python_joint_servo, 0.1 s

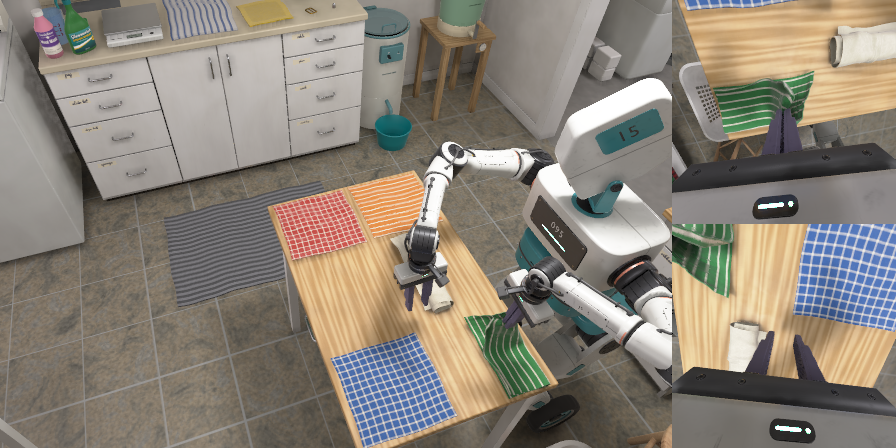R joints 108 7 -103 64 114 -88 -36, 525 -15 890, -4 5 -100, 100 0 -4, 36. L joints 130 45 -110 126 120 -75 74, 330 130 909, 0 -13 -99, 0 -99 13, 2. Torso joints 228. Base. Camera 1000 630 2077, -23 -62 -75, -94 34 1
right.servo_j([1.892, 0.129, -1.795, 1.119, 1.997, -1.536, -0.620])
right.gripper.move(0.036)
left.servo_j([2.268, 0.778, -1.918, 2.200, 2.095, -1.312, 1.293])
left.gripper.move(0.002)
torso.move(0.228)
base.move(0.000, 0.000, 0.000)

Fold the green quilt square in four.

left.servo_j([2.268, 0.809, -1.918, 2.207, 2.093, -1.317, 1.276])
left.gripper.move(0.000)
